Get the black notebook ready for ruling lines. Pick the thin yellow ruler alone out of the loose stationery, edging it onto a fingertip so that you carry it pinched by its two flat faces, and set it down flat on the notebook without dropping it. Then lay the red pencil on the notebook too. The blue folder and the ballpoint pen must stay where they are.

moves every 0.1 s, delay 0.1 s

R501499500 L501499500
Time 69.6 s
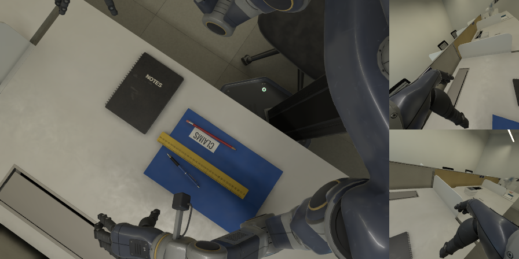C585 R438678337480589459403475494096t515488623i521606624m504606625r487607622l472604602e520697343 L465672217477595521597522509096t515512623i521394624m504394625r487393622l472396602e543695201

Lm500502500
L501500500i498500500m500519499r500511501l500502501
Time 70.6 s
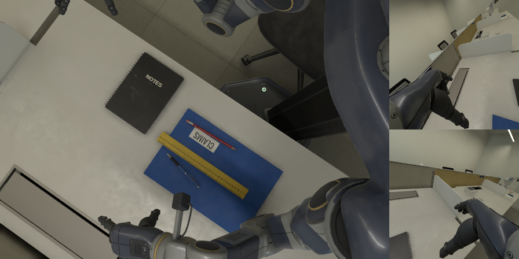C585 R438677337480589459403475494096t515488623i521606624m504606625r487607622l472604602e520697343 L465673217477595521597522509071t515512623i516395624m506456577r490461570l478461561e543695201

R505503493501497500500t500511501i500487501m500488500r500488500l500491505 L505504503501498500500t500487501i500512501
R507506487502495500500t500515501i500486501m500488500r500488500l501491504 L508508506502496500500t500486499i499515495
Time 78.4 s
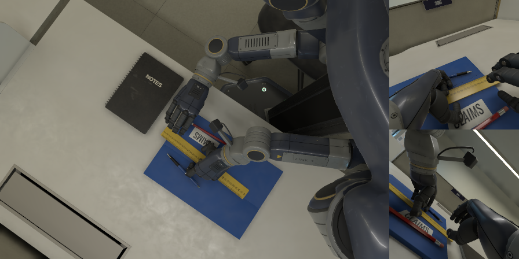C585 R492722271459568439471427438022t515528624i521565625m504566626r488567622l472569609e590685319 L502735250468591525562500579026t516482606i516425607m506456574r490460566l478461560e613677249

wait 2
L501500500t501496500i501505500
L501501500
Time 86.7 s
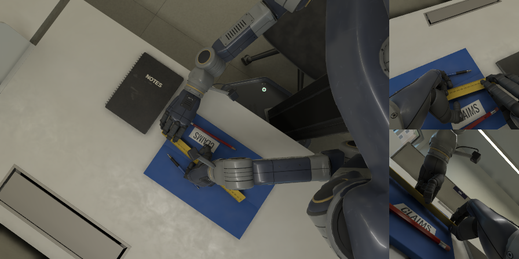C585 R486728265459568440471428437000t516540623i521554625m504551625r488548622l473550609e568690360 L502731250492583555556458571025t517482607i517426608m506456569r490459562l478460555e600688246

hold
Li500498499m500500502r500500502l500500502
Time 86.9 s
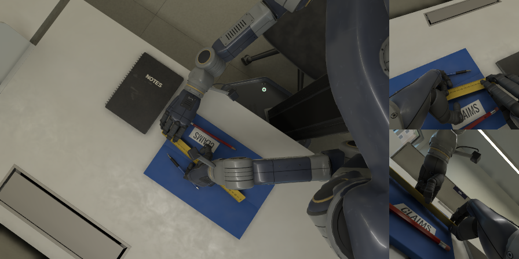C585 R486728265459568439471428437000t516540623i521554625m504551625r488548622l473550609e568690360 L502731250492583555556458572027t516482606i516424608m506457573r490460563l478460556e600688246

L501498499m500500501
L501494499i499498500r500500501l501501502
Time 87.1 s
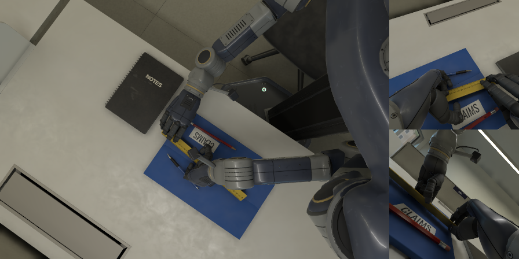C585 R486728265459568439471428437000t516540624i522554625m504551625r488549622l473550609e568690360 L502731250492583555556458572027t516482606i516424608m506456574r490460565l478460557e600688246

R500498500 L502487499
R500495501501500499500 L503477498i500501500
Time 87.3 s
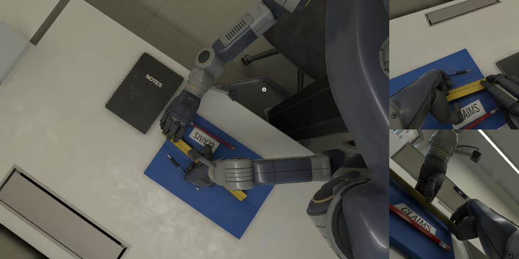C585 R486728265459568439471428437000t516540624i522554625m504551625r488549622l473550609e568690360 L503730250492583555556458572028t516482606i516423607m506456574r490460565l478460558e600688246

R501491502502500498500 L504467497i500501500
R500485504503501497500 L505460496
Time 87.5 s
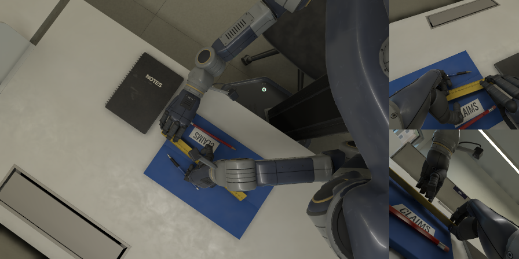C585 R486727265460569440471428437000t516540624i522554625m504551625r488549622l473550609e568689361 L503725249492583555556458571028t516482606i516422607m506456574r490460566l479461559e600688246

R499482506504503496500e484490526 L506461499499500501500
R499482509505506496500 L508470505496499502500
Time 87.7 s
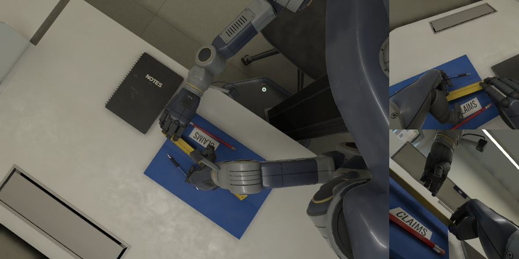C585 R486724266461571442469430435000t516540624i522554625m504551625r488549622l473550609e566688365 L504717248491583555556458572027t516482606i516423607m506456574r490460566l479461559e598690245

R498483513505509495500 L509481512492498503500
R497485517506513494500 L511493520488496506500
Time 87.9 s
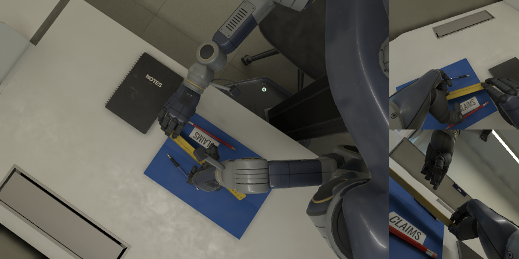C585 R486720268461575446464434434000t516540624i522554625m504551625r488549622l473550609e562685372 L506710249490584553556461573027t516482606i516423607m506456574r490460566l479461559e597691243

R497487519506515494500 L512501525486496508500
R497490519505517494500 L512504528485496508500
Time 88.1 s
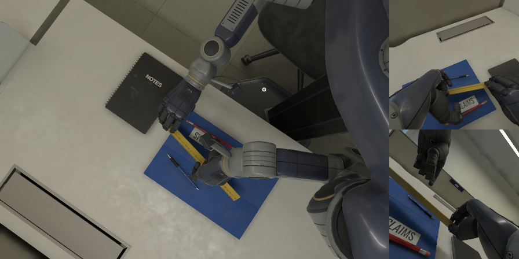C585 R485717272460579453455439435000t516540624i522554625m504551625r488549622l473550609e555680379 L508708253485588544555470578027t516482606i516423607m506456574r490460566l479461559e601689241

R498493520504518495500 L511506526485496508500
R498496520502518497500e522500496 L509511521487497507500
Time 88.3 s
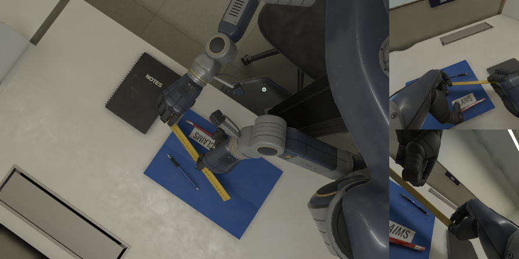C585 R484715277459582461444444439000t516540624i522554625m504551625r488549622l473550609e550677384 L510709259478592533554483582027t516482606i516423607m506456574r490460566l479461559e604688238

R498498520501518499500 L507518515491498505500
R498499520501518500500 L504526508496499503500
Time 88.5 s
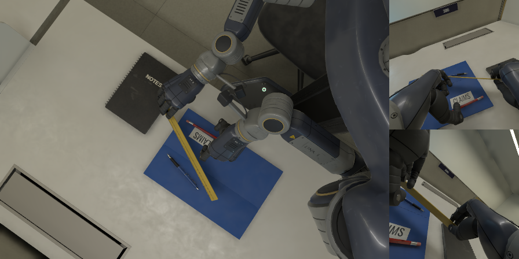C585 R484714282456584469435446447000t516540624i522554625m504551625r488549622l473550609e555676383 L512711264472593523553495585027t516482606i516423607m506456574r490460566l479461559e605687237

R498499520500518500500e529503486 L501531502498499501500
R497500520500519500500 L500532500
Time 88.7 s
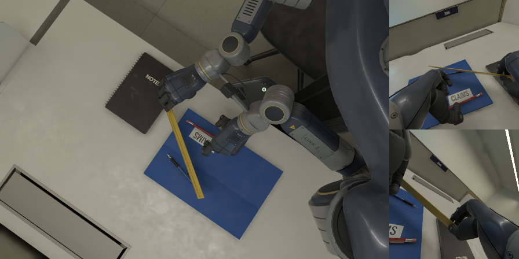C585 R483714287452584476428446456000t516540624i522554625m504551625r488549622l473550609e561677381 L513717266469593519552499586027t516482606i516423607m506456574r490460566l479461559e606687236

R497500520500519500500 L501527499500500500500
R497500520500518500500 L501518499
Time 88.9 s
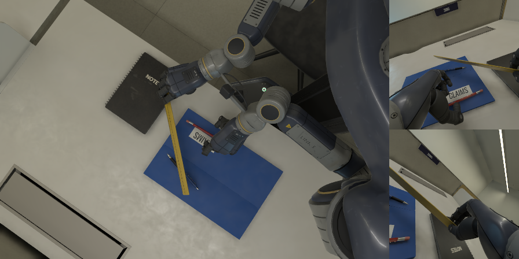C585 R482714291449584483422446467000t516540624i522554625m504551625r488549622l473550609e567678378 L513724266469593518551501586027t516482606i516423607m506456574r490460566l479461559e606688234

R497500520500518501500 L500510499
R497501521500518503500 L500504500
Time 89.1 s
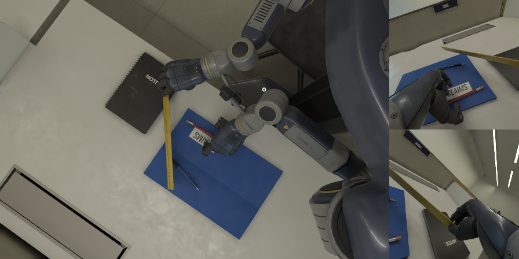C585 R481714296447584490418446479000t516540624i522554625m504551625r488549622l473550609e570679375 L513728266469593518551500586027t516482606i516423607m506456574r490460566l479461559e606687233

R497501522501518505500
R497500523501518505500
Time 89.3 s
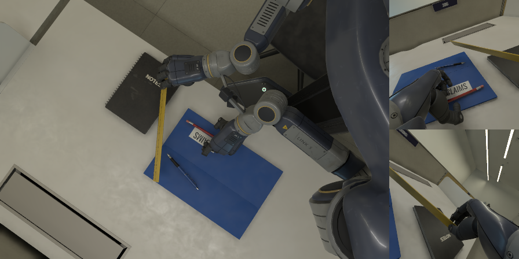C585 R481714301444583497417444490000t516540624i522554625m504551625r488549622l473550609e572680373 L513729266469593518552500586027t516482606i516423607m506456574r490460566l479461559e606688233

R497500523501517505500
R497501523501517506500e501507490
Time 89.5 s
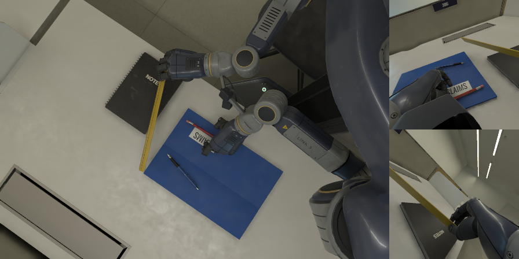C585 R480714307441581506419441501000t516540624i522554625m504551625r488549622l473550609e574681370 L513729266469593518551500586027t516482606i516423607m506456574r490460566l479461559e606688233

R496504523502517506500e499508489
R496508522502515506500t501513495r500497498e500508488
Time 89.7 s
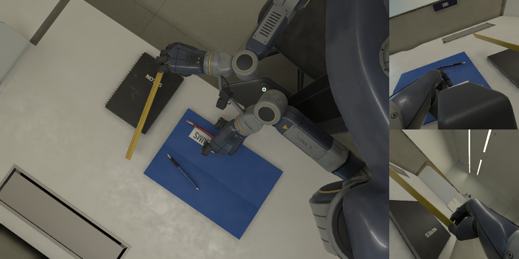C585 R479714313439578514423438511000t516540624i522554625m504551625r488549622l473550609e575682368 L513729266469593518551500586027t516482606i516423607m506456574r490460566l479461559e606688233

R497512522503513506500e500507489
R497516520503512506500e498507490
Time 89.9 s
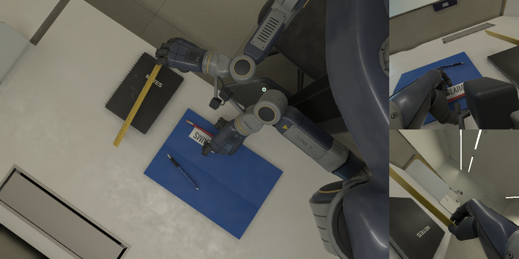C585 R478715318438575523427434519000t516540624i522554625m504551625r488548622l473550609e575684365 L513729266469593518551500586027t516482606i516423607m506456574r490460566l479461559e606687233

R497516517503509505500
R498513512502506504500
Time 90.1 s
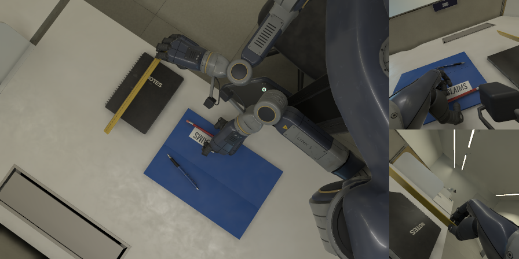C585 R477718322437572528431431523000t516540624i522554625m504551625r487548621l473550609e574685363 L513729266469593518551500586027t516482606i516423607m506456574r490460566l479461559e606687233

R499508508501504502500
R500503503501502501500
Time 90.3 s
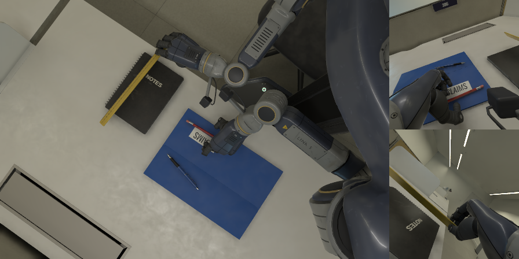C585 R477722326436569534436428526000t516540624i522554625m504551625r487548621l473550609e574686362 L513729266469593518551500586027t516482606i516423607m506456574r490460566l479461559e606687233

R500500500
hold
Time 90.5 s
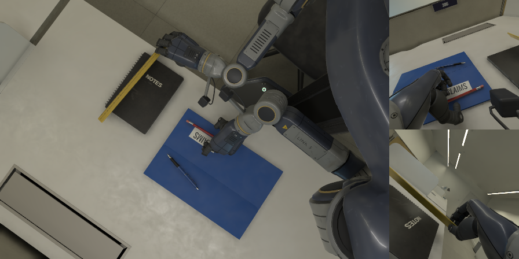C585 R477723327436568536437427527000t516540624i522554625m504551625r487548621l473550609e574687361 L513729266469593518551500586027t516482606i516423607m506456574r490460566l479461559e606687233

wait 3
R500500499
hold
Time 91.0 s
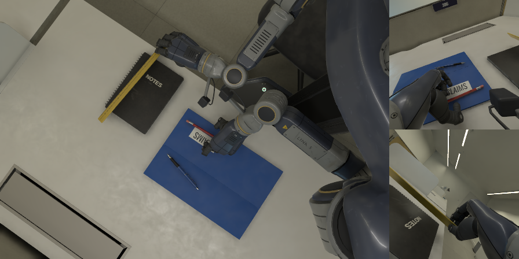C585 R476723327436568536437427526000t516540624i522554625m504551625r487548621l473550609e574687361 L513729266469593518551500586027t516482606i516423607m506456574r490460566l479461559e606687233

hold
R501504499501496499500 L500505499t500499500i500502500
R501508499501493499500 L500509499t501495500i501505500
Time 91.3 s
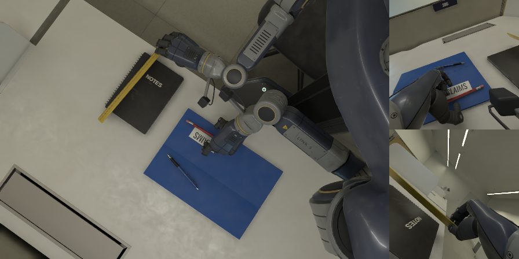C585 R476723327436568536437427526000t516540624i522554625m504551625r487548621l473550609e574687361 L513729266469593518551500586027t516482606i516423607m506456574r490460566l479461559e606687233

R501509500501495499500 L501509499
R501508500 L501508500i500505500
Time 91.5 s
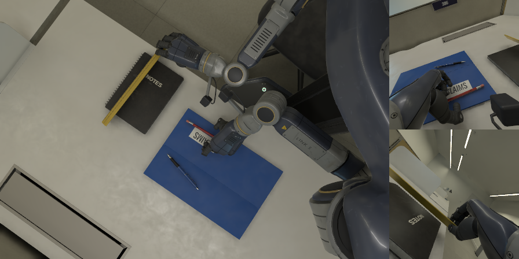C585 R476724327435568533435427522000t516540624i522554625m504551625r487548621l473550609e574686363 L513731265469593518551500586025t516481606i516425607m506456574r490460566l479461559e606687233

R500506499500499500500 L500506500t500498500i500505500
R500504499t500513495i499490496r501498499 L500505499
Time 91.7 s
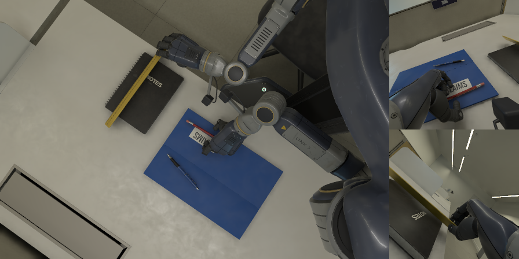C585 R477726327435568533434428521000t516540624i522554625m504551625r487548621l473550609e574685363 L513733266469593518552500586020t517478606i517428607m506456574r490460566l479461559e606687233

R500502500 Lt499503500i500501500
Lt500499499i501503499m500500499r500500499l500500499
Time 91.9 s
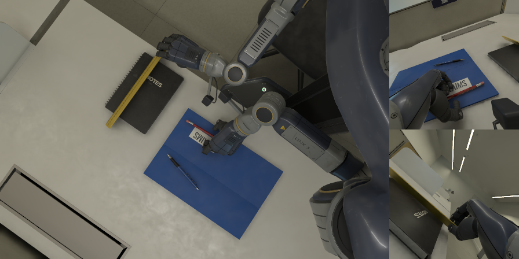C585 R476727327435568532434428521000t516540624i522554625m504551625r487548621l473550609e574686363 L513734265469593518551500586018t517477606i517431607m506456574r490460566l479461559e606687233

Lt500498500i500501500m500500501r500500501l500501500
Lt501496500m500500501
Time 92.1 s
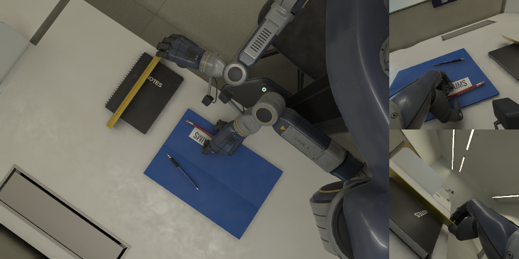C585 R476728327435568532434427521000t516540624i522554625m504551625r488548621l473550609e574686363 L513735265469593518551500586019t516478606i517432607m506456574r490460566l479461559e606687233

Rt500511496i499492497m500496498r500499499 Lt501496501i500503501m500500501l500500501
Rt500504499i499497499m500499499r500499500 L500500500t501496500i501504500
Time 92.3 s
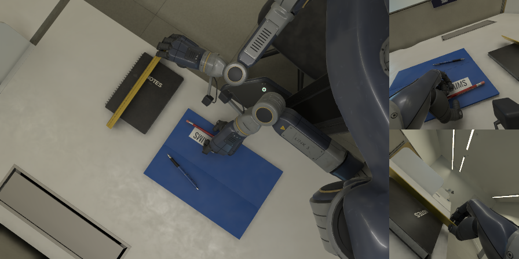C585 R476728327435568532434427521000t516540624i522554625m504551625r488548621l473550609e574686363 L513735265469593518551500586016t517476606i517433607m506457575r491460566l479461559e606687233

R500500499t500499500i500501500m500501500r500501500l500501500 L500501500t500496500i500505500
R500501499t500498500i500502500m500502500r500502500l500502500 L500502500t500497500i500505500
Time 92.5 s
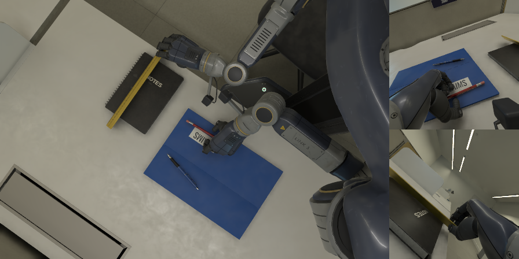C585 R476728327435568532434428521000t516540624i522555625m504552625r488549621l473550609e574686363 L513735266469593518551500586012t517473607i518435608m506457575r490460567l479461560e606687233

R500501499t500497500i501503500m500503500r500503500l500504500 L500502499t500497500i500505500
R500501499499500499500t500496500i500504500m500504500r500504500l500505500 Lt500497500i501505500
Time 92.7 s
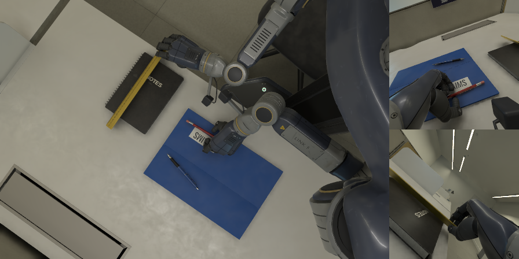C585 R476728327435568532434428521001t516538624i522556625m504553625r488549621l473551609e574686363 L513735266469593518551500586009t518471606i518438608m506457575r490460567l479461560e606688233

R500502499498500497500t500488500i500511500m500513500r500513500l499517500 Lt500497500i501505500
R499502500496500494500t499484500i499515500m500514500r500518501l500520500 Lt500496500i501505500
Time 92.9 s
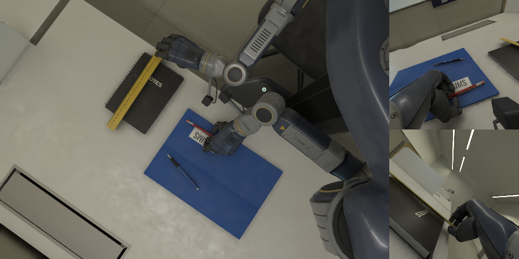C585 R476728327435569532434428521004t516537624i522557625m504554625r488551621l473553609e574686362 L513735266469593518551500586007t518470606i518440608m506457575r490460567l479461560e606688233

R498501501495500491500m500515500r500514500l500514500 Li500505500
R497500501494500490500m500509501r500511500l501509499 Lt499496500i500505500
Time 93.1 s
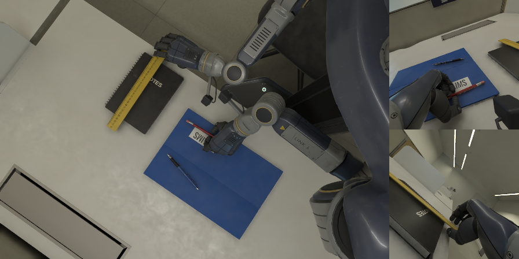C585 R476729326438573530431432523022t516527624i522566625m504564625r488561621l472566610e575685362 L513735266469593518551500586003t518468606i519444608m506457575r490460567l479461560e606688233

R497500501492500489500t499495501r500507500e504498501 Lt499496500i500504500
R497499501492500489500t500494501l500503500
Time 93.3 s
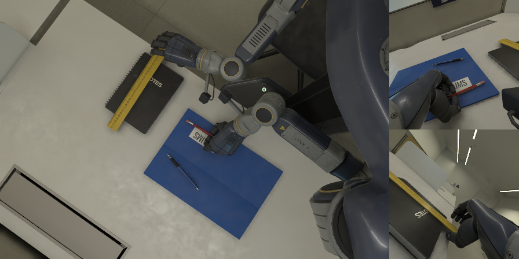C585 R476729327444578526426438526033t515524624i521572625m504571625r488569621l472572609e576685362 L513735265469593518551500586000t518466606i519446608m506457575r490460567l479461560e606688233

R497499501493500489500t500494501 Lt500500499i500501499m500500499r500500499
R498500501494500490500t500494500 Lt500498498i501503497m500500497r500500497l500500498
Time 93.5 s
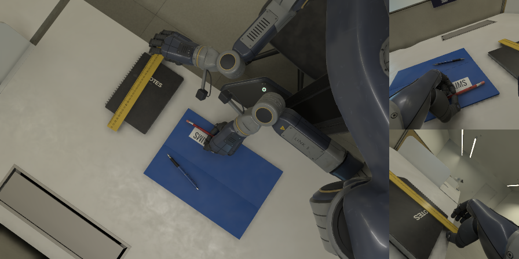C585 R475729327451585521421447530035t515522624i521573625m504573626r488573622l473575609e577684362 L513735265469593518551500586000t518465607i519447608m506457575r490460567l479461560e606688233

R500500499494500492500
R504498496 Lt500497499i501504499m500500497r500500497l501500497
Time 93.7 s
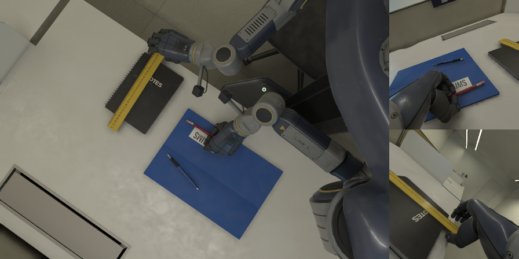C585 R475729327458589517417455532037t515520624i521573625m504573626r488574622l472575609e577684362 L513735265469593518551500586000t518465606i519448607m506457573r490460566l479461559e606688233

R508496494499500499500 Li500503499m500500497r500500497
R512491492t500502500 Lm500500497l501499497
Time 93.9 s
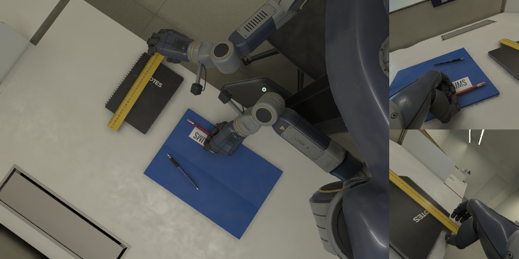C585 R476729326461591514415459534040t515517624i521573625m504573626r488574622l472575609e578684361 L513735265469593518551500586000t518465605i519448607m506456572r491460564l479461558e606688233

R513485492t500503500 Lt500496499i500504498m500500497r500500497
R509483502502500503500t500504500 Li501504498m500500497r500500497l500500498
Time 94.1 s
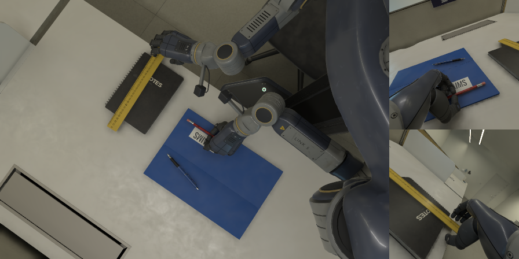C585 R478727325461591514415459534041t515517624i521573625m504573626r488574622l472575609e578684362 L513735265469593518551500586000t518465606i519448608m506456570r491460562l479461556e606688233

R503484516504500505500 Lm500500497l500500498
R499486526504500506500e510482514 Lm500500497r499499497l500500498
